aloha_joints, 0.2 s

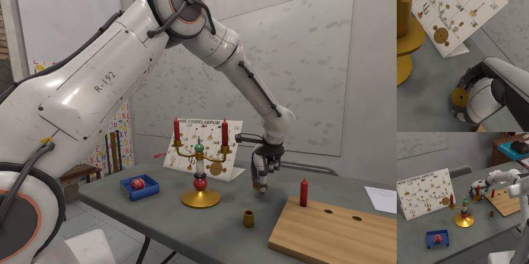R joints -3 37 91 38 40 -91, 728 145 50, 0 0 -100, 68 74 0, 46, tips 21 32 176, 34 99 178, 9 99 177, -14 58 83, -31 58 76. Torso joints 419. Base. Camera 127 -311 378, 57 81 -16, 81 -58 -3
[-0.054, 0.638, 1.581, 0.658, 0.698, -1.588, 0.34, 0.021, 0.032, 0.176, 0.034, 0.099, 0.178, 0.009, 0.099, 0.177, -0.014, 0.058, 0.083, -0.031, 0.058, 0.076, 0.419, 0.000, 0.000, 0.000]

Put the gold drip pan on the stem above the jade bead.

[-0.063, 0.557, 1.578, 0.550, 0.759, -1.481, 0.23, 0.023, 0.057, 0.171, 0.032, 0.084, 0.174, 0.008, 0.088, 0.174, -0.014, 0.059, 0.081, -0.030, 0.059, 0.074, 0.419, 0.000, 0.000, 0.000]
